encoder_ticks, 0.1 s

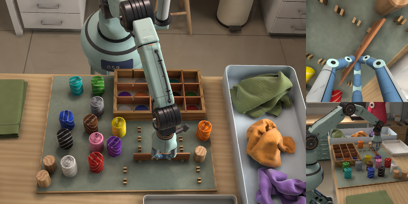R joints -15 41 74 -3 56 18, 566 156 880, 0 0 -100, 100 -4 0, 4, tips 0 -14 147, 9 5 146, -6 4 147. Torso joints 241. Base. Camera 1279 6 2206, -58 8 -81, 7 100 5
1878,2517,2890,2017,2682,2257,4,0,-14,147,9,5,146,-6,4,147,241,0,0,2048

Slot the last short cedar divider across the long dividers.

1878,2516,2890,2017,2683,2257,9,0,9,134,-16,-9,127,17,-11,126,241,0,0,2048
